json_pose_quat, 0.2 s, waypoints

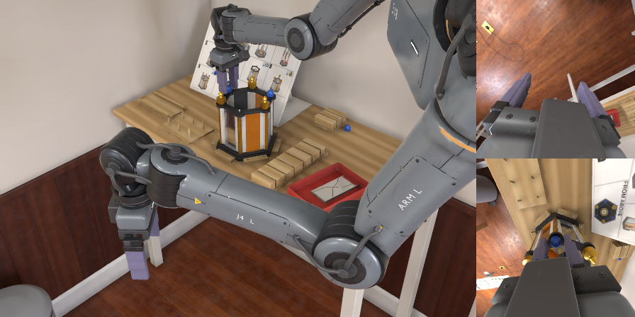R 400 -686 177, 0 0 -100, -66 -75 0, 34. L 496 63 247, 0 0 -100, 0 -100 0, 94. Base. Camera 282 712 917, 6 -81 -58, -100 -5 -3
{"right": {"position": [0.400, -0.686, 0.177], "rotation": [0.001, 0.935, -0.354, 0.001], "gripper": 0.034}, "left": {"position": [0.496, 0.063, 0.247], "rotation": [0.000, -1.000, 0.000, 0.000], "gripper": 0.094}, "base": [0.000, 0.000, 0.000]}

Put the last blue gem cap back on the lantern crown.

{"right": {"position": [0.397, -0.687, 0.199], "rotation": [0.001, 0.934, -0.359, 0.001]}}
